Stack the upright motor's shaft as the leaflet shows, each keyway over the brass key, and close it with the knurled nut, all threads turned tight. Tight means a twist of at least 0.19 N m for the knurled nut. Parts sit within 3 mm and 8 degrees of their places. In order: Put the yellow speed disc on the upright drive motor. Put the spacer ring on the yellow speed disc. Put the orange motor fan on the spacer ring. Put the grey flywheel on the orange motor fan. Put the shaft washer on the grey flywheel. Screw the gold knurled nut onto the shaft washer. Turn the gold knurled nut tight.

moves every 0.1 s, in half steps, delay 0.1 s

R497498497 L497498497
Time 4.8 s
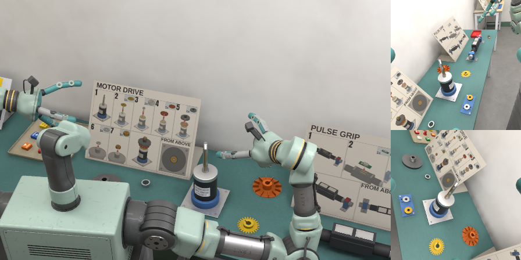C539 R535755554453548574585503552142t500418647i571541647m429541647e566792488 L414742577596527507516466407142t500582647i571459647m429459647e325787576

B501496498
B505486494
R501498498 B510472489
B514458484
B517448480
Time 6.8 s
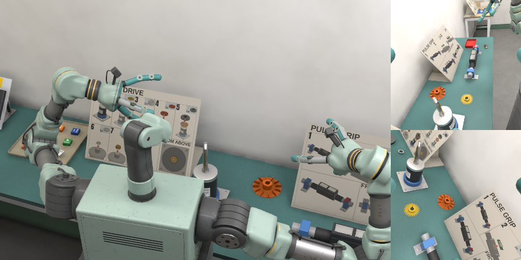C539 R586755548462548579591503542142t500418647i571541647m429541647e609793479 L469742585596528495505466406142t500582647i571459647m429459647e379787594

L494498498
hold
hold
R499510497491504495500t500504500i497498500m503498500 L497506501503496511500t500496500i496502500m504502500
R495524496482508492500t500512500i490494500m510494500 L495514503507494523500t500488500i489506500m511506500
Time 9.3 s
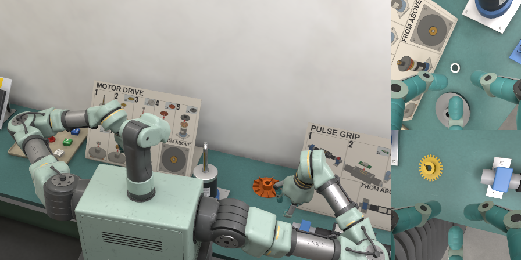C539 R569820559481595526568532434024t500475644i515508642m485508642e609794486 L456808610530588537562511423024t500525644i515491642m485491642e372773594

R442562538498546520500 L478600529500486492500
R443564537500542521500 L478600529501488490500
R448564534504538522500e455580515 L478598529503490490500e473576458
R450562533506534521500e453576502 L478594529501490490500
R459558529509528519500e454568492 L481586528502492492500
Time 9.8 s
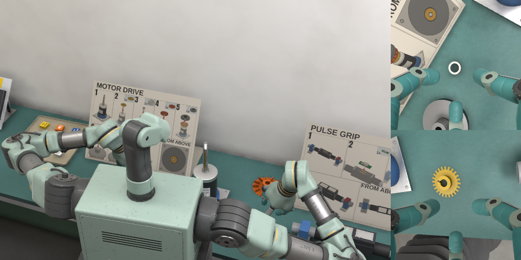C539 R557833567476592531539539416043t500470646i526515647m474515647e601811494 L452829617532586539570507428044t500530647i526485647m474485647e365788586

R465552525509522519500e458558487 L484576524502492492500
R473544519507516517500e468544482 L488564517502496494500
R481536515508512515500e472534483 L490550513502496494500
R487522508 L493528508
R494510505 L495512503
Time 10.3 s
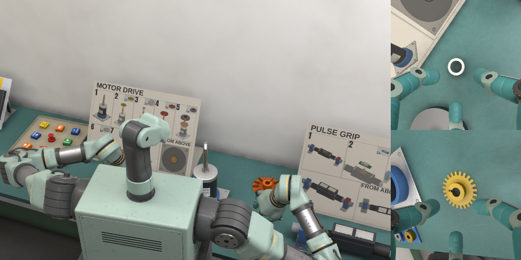C539 R551844573469587540521547414044t500470646i526515647m474515647e593823491 L450844621534584541573504432044t500530647i526485647m474485647e362798579

hold
L498498499500500500500
hold
hold
hold
hold
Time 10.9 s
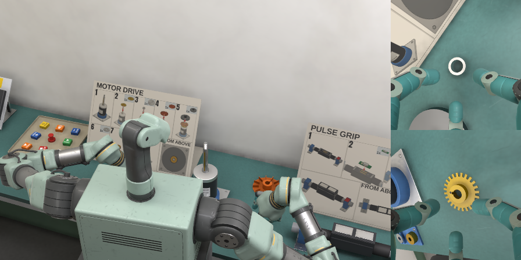C539 R551845573469586541520548414044t500470646i526515647m474515647e592824490 L449845622535584541573504432044t500530647i526485647m474485647e361799578

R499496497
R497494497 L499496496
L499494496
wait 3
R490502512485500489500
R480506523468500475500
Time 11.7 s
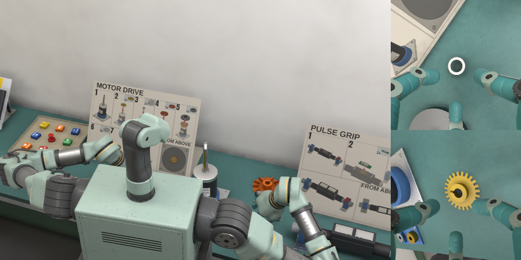C539 R550844573469586541520548414044t500470646i526515647m474515647e592824490 L449845622535584541573504432044t500530647i526485647m474485647e361799578

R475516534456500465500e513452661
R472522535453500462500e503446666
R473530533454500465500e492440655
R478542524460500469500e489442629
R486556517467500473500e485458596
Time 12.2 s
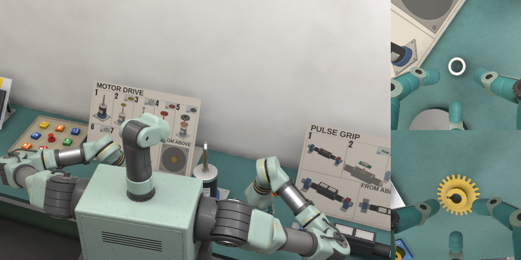C539 R546849579488598515527518406044t500470646i526515647m474515647e594815517 L449845622534584541573504432044t500530647i526485647m474485647e361799578

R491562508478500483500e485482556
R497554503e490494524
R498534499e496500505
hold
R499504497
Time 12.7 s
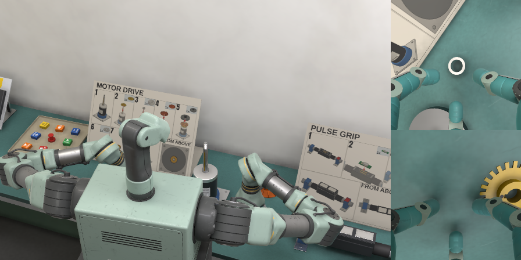C539 R545860581500600500528499404044t500470646i526515647m474515647e592810529 L449845622535584541573504432044t500530647i526485647m474485647e361799578

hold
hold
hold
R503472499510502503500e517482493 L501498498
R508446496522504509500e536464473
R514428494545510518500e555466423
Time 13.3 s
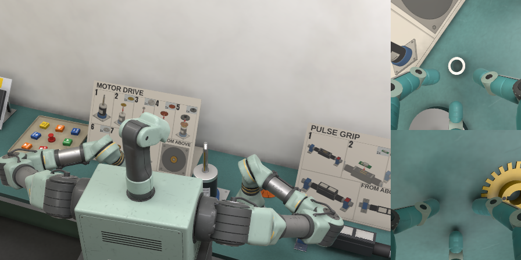C539 R544860581500600501528501404044t500470646i526515647m474515647e592810529 L449845622535584541573504432044t500530647i526485647m474485647e361799578

R523430488563516528500e558484369
R531444482567524533500
R538458478558530531500
R546482474520536517500
R550508474480538504500
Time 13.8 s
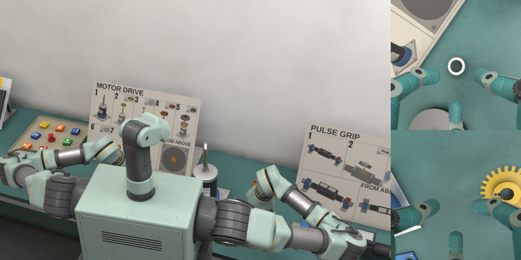C539 R549847580486591539512540409044t500470646i526515647m474515647e603806505 L449845621535584541573504432044t500530647i526485647m474485647e361799578

R549528478446534492500
R543538484431528485500
R533540487436520484500
R524540489450512486500
R515542492469506490500e490494547
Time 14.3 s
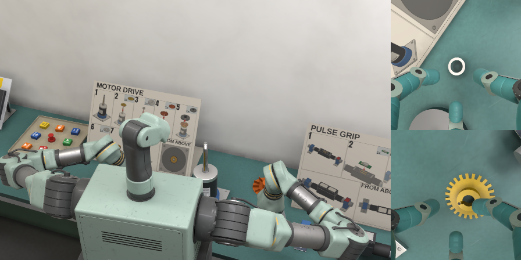C539 R559853575496599513491513401044t500470646i526515647m474515647e603803511 L449845622535584541573504432044t500530647i526485647m474485647e361799578

R506542494e492500525
R501530496
hold
hold
hold
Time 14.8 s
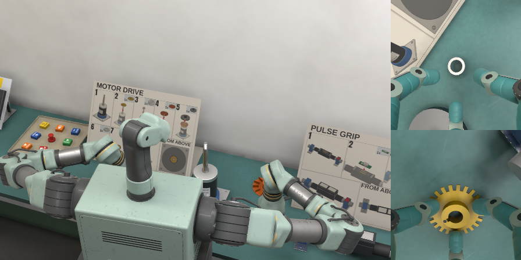C539 R561860574500600500489500401044t500470646i526515647m474515647e601803516 L449845621535584541573504432044t500530647i526485647m474485647e361799578

hold
R498500499t500508500i493496500m507496500
R499502497t500502499i497498499m503498499
Rt500506498i491495497m509495497
R501500498t500504500i496498500m504497500
Rt500502501m502499501
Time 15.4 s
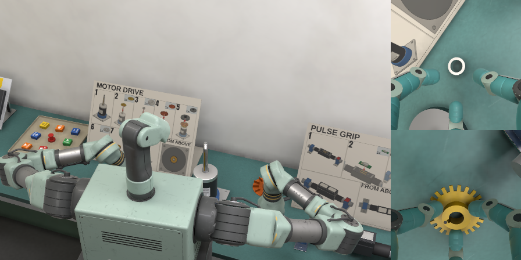C539 R561861574500600500489500401033t500475646i521512646m479512646e601803516 L449845622535584541573504432044t500530647i526485647m474485647e361799578

Rt500501500i498499499m502499499
R501498498t500505497i492494495m509495495
R501494498t500510495i486491492m515491492
R498482499i486492493m514492493
R494466500t500510496m513493494
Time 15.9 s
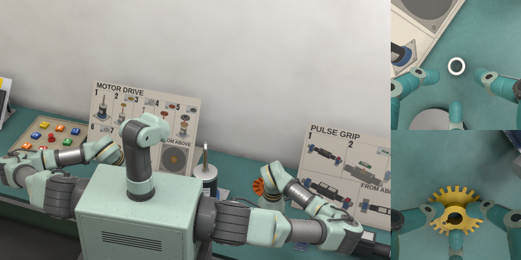C539 R561861574500600500489500401028t500477646i519510645m482511645e601803516 L449845622535584541573504432044t500530647i526485647m474485647e361799578

R484446505500496500500i487494494m512493494
R471428512500488500500
R452406521500472500500
R436386530500456500500
R427372538500440500500e483418602
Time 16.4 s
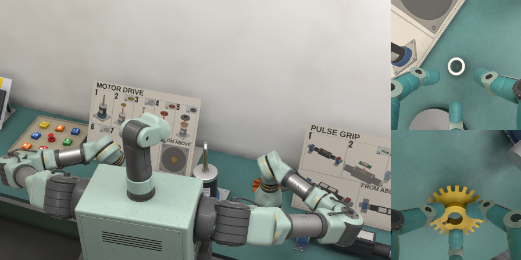C539 R557850576500600500495500400028t500477645i519510645m482511645e602798522 L449845621535584541573504432044t500530647i526485647m474485647e361799578

R424364541498428499500
R426360542498420499500
R430358543500414500500
R434360542500410500500
R439366542500406500500
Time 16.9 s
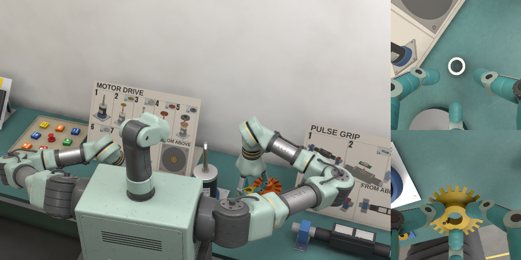C539 R542823584500600500544500410028t500477645i519510645m482511645e596779543 L449845622535584541573504432044t500530647i526485647m474485647e361799578

R441372540500406500500
R441380542499406502500
R440388544499406502500e440404552
R437400547499406502500e435412549
R431418552500408500500e426424550
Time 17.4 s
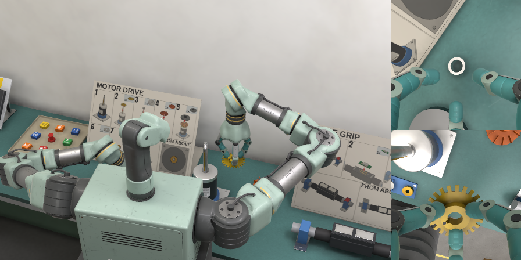C539 R529797594500600500590500457028t500477645i519510645m482511645e586756556 L449845622535584541573504432044t500530647i526485647m474485647e361799578

R425438558502412501500
R421472559502422501500
R426502556502438501500
R440528544502458501500
R459536531
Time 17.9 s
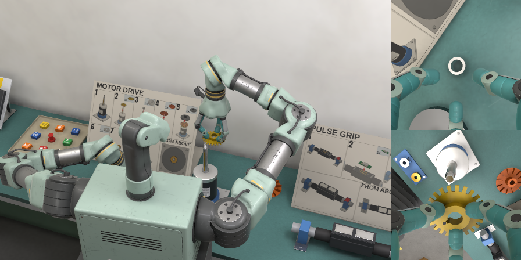C539 R514786606500600500599500516028t500477645i519510645m482511645e570744566 L449845622535584541573504432044t500530647i526485647m474485647e361799578

R479528514500490500500
hold
R501502498
hold
hold
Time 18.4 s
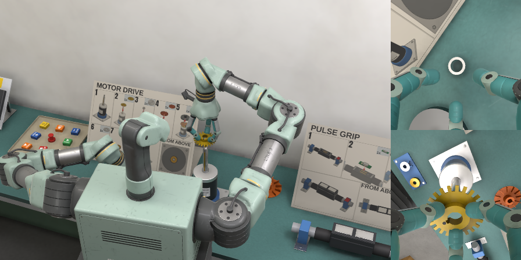C539 R509791610500600500597500526028t500477645i519510645m482511645e565746570 L449845622535584541573504432044t500530647i526485647m474485647e361799578

hold
hold
R503498497
hold
R503498497
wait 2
R503508497501504503500
R506518495501506503500m511492494
R506536495
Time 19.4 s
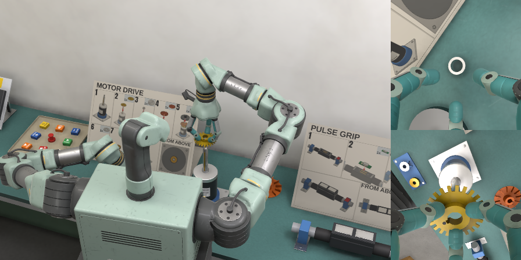C539 R509792610500600500597500526028t500477645i519510645m482511645e565746570 L449845622535584541573504432044t500530647i526485647m474485647e361799578

R505550497
R503564497500502500500
R501572496e502560507
R501574496
R501576496
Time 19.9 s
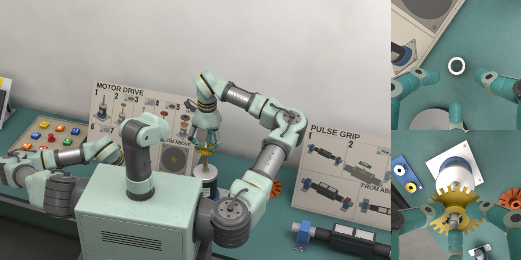C539 R509803610499600500597501523028t500477646i518510645m481510645e567754570 L449845622535584541573504432044t500530647i526485647m474485647e361799578

R501572496
R501566496
R501554496
R501542496
R501524496
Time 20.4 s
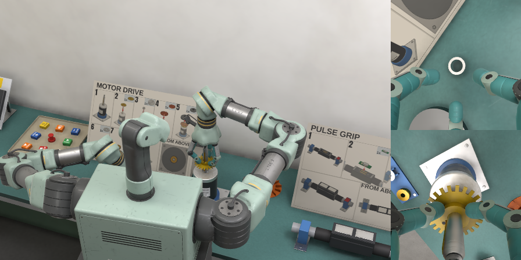C539 R509818610499600500597501523028t500477646i518510645m481510645e568765570 L449845622535584541573504432044t500530647i526485647m474485647e361799578

hold
hold
hold
R503496499t500508496i491495496m509495496
R503492499t500503499i497498499m503498499
R503474499t500499500i501500500m499500500
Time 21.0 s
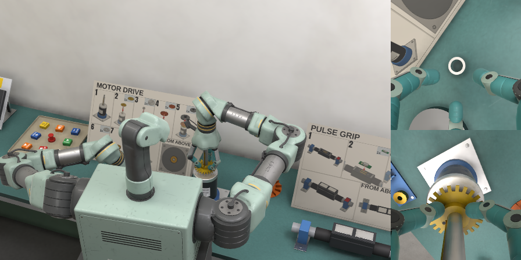C539 R509821610499600500597501523028t500477645i519510645m481510645e568767570 L449845622535584541573504432044t500530647i526485647m474485647e361799578

R501448496t500498500i502501500m498501500
R501408496t500497500i502502500m497502500
R501374496502500501500i502502500e494420498
R507358498510500503500i503502500m497502500e503416490
R516362495522500505500t500498501i503502501m497502501e519426479 L502498501497500503500
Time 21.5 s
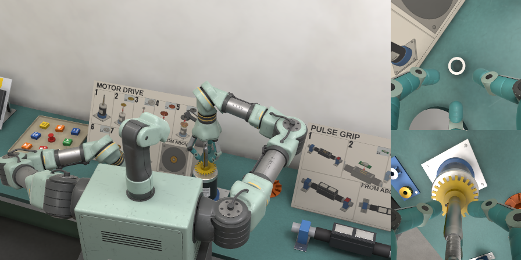C539 R509809610499600500597501523035t500473646i521512645m478512645e568759570 L449845622535584541573504432044t500530647i526485647m474485647e361799578

R544386493547502504500i503502501m497502501e564454451 L511502512483500516500
R576416492570502505500m498502501e601492425 L523508526466500529500
R606468495579502502500t500499500 L537520537446500544500
R621518500572500497500i501501500m499501500 L542530540440500551500
R620570504551500491500 L535546534446500546500
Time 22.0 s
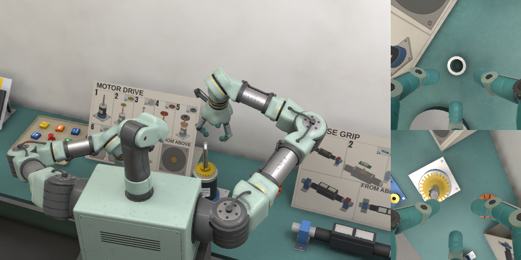C539 R519787610497594534598496522042t500471647i525514646m475514646e582751559 L451847625523593528573502431044t500530647i526485647m474485647e371796587

R609602507531500487500 L522560524460500536500
R596624507513500485500 L509562511477500520500
R588634507502500486500 L499554502489500509500
R584640507 L496534499
R583642509498500493500
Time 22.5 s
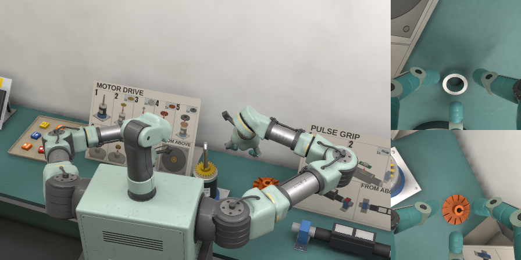C539 R542807613503584555597484520043t500470647i526515646m474515646e598767542 L456859629500600500572500431044t500530647i526485647m474485647e392793598

R585640510
R581632509499498496500
R569612507499498497500
R553586504
R530550503498500499500
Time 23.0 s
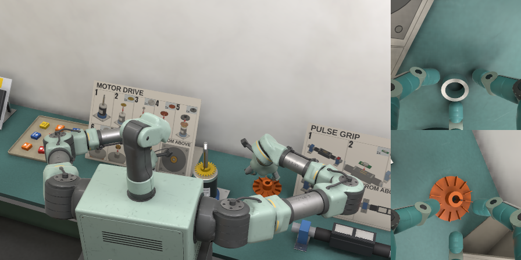C539 R560836615506584553596481521044t500470647i526515646m474515646e603782531 L455861629500600500572500431044t500530647i526485647m474485647e393794597

R515522500
hold
hold
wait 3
R494496498
hold
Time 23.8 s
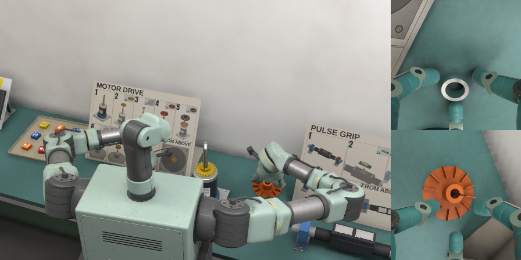C539 R564843616506585553596481521044t500470647i526515646m474515646e603785529 L455861629500600500572500431044t500530647i526485647m474485647e393794597

hold
R498496499
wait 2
L498498499t500493500i493504500m507504500
L498500499t500488500i490506500m510506500
Lt500498500i498501499m502501499
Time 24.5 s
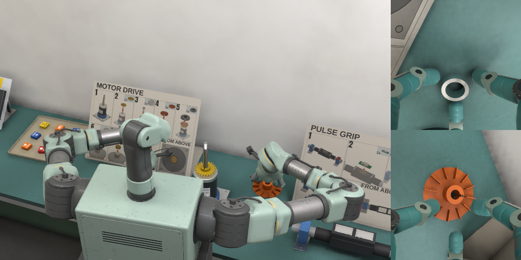C539 R563842616506585553596481521044t500470647i526515646m474515646e603785529 L455861629500600500572500431041t500529647i525486647m475486647e393794597

Lt500494498i492505497m508505497
Lt500490495i487508493m514508493
L498494499t500486495i483510492m517510492
L499478497
L501456496t500488495
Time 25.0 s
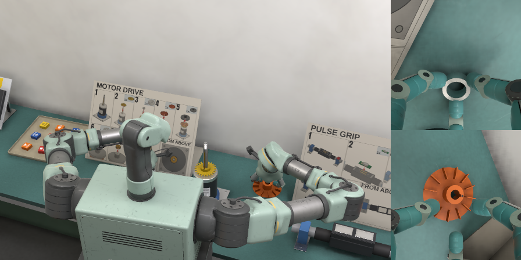C539 R563842616506585553596481521044t500470647i526515646m474515646e603785529 L455861629500600500572500431026t500522646i518490646m482490646e393794597

L514424490
L527398481e516452517
L545372470
L557358459
L565352451
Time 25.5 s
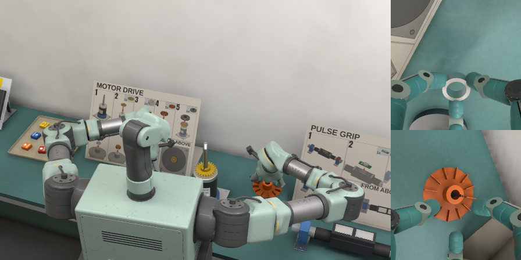C539 R563842616506585553596481521044t500470647i526515646m474515646e603784529 L459846627500600500572500431025t500521646i518490646m482490646e394786600

L569350448
L571352447e571414520
Re497508503 L573352447
L577354449
L583360450
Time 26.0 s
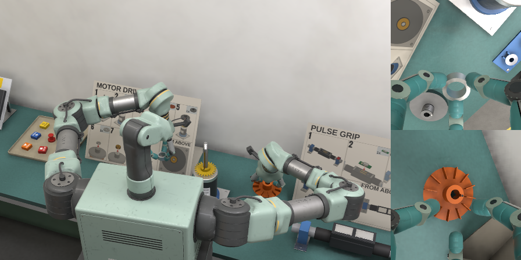C539 R564842616506585553596481521044t500470647i526515646m474515646e603784529 L474816618500600500572500431025t500521646i518490646m482490646e405768605

L596368454
L611384459
L618424472500500500500
L615464486
L594500500
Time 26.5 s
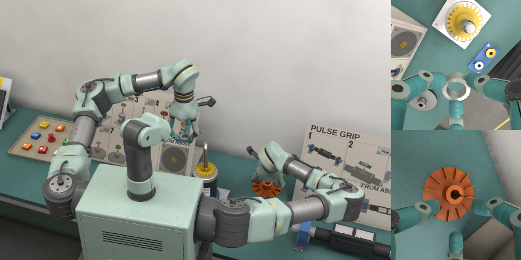C539 R564842616506585553596481521044t500470647i526515646m474515646e603785529 L495790609500600500572500431025t500521646i518490646m482490646e427749604

L567518506
L536518505
L514510502
hold
R497496497
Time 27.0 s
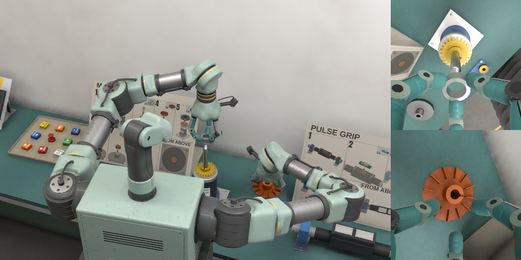C539 R564843616506585553596481521044t500470647i526515646m474515646e603785529 L509792610500600500572500431025t500521646i518490646m482490646e441749601

hold
hold
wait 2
L494498498
hold
hold
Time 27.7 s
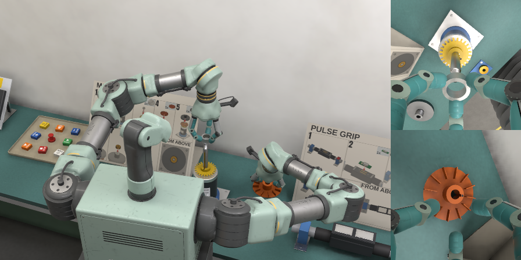C539 R564843616506585553596481521044t500470647i526515646m474515646e603785529 L509792610500600500572500431025t500521646i518490646m482490646e441749601

hold
hold
L497506497e504516501
L495518496
L495536496
L494550498501500498500
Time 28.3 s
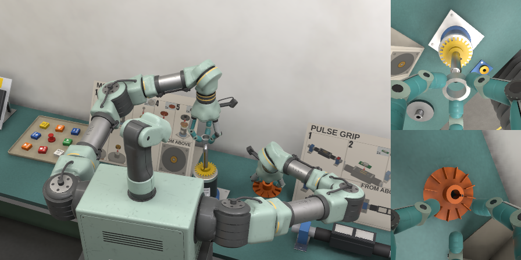C539 R564842616506585553596481521044t500470647i526515646m474515646e603785529 L509793610500600500572500431025t500521646i518490646m482490646e441750601

L496562499
L496568499
L497572497
L497572497
L497570497e502558501
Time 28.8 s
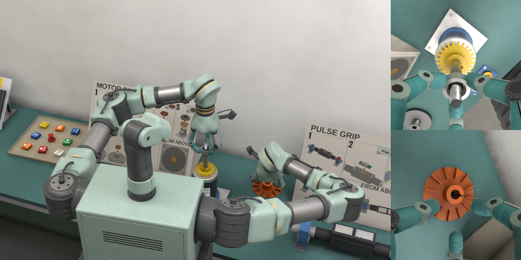C539 R563842616506585553596481521044t500470647i526515646m474515646e603785529 L508806610501600500572500431025t500521646i518490646m482490646e439760602

L496564499e504556499
L496554499
L496538499
L497522497
hold
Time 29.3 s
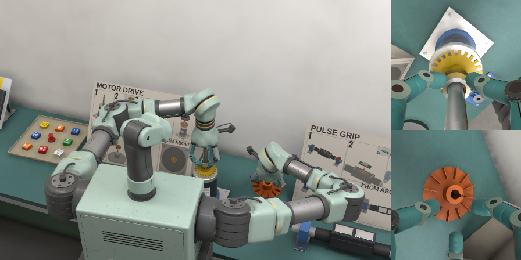C539 R564842616506585553596481521044t500470647i526515646m474515646e603785529 L508819610501600500572499431025t500521646i518490646m482490646e438770603

hold
hold
L498496499t500491496i488506495m511506495
L498492499t500497499i496502499m504502499
L498474499t500501500i501500500m499500500
L497452497t500502500i502499500m498499500
